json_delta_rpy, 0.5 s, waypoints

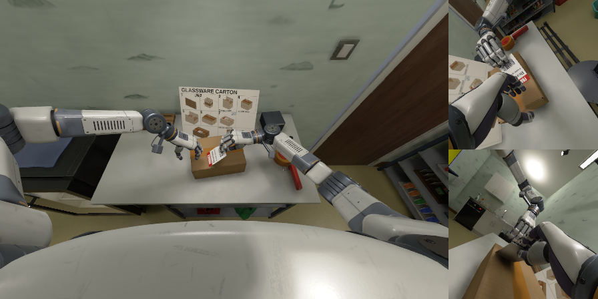R 482 3 178, -13 75 -65, -11 64 76, 0, tips 15 41 124, 21 52 125, 5 53 125, -13 51 121, -28 50 109. L 447 156 174, -11 12 -99, -15 98 14, 52, tips 15 -13 124, 21 -80 125, 4 -81 125, -12 -81 122, -27 -83 109. Base. Head 0 57. Camera 120 0 745, 54 0 -84, 0 -100 0

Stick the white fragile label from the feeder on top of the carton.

{"right": {"position": {"x": 3.8, "y": -18.5, "z": -33.5}, "rotation": {"roll": 5.9, "pitch": 0.9, "yaw": 0.0}, "thumb": {"thumb_x": 1.0, "thumb_y": 6.0, "thumb_z": -2.0}, "index": {"index_x": -0.6, "index_y": -5.1, "index_z": -1.9}, "middle": {"middle_x": -0.7, "middle_y": -2.4, "middle_z": -1.1}, "ring": {"ring_x": 0.0, "ring_y": 0.1, "ring_z": 0.1}, "little": {"little_x": 0.1, "little_y": 0.0, "little_z": 0.0}}, "left": {"position": {"x": 7.3, "y": -42.9, "z": -24.7}, "rotation": {"roll": 0.0, "pitch": -0.1, "yaw": 0.0}, "grip": 0.55, "thumb": {"thumb_x": 0.1, "thumb_y": 0.6, "thumb_z": 0.0}, "index": {"index_x": 0.0, "index_y": 0.5, "index_z": 0.0}, "middle": {"middle_x": 0.0, "middle_y": 0.7, "middle_z": -0.1}, "ring": {"ring_x": 0.0, "ring_y": 0.2, "ring_z": 0.0}, "little": {"little_x": -0.6, "little_y": -0.5, "little_z": -0.1}}, "head": {"pan": 0.1, "tilt": 0.0}}
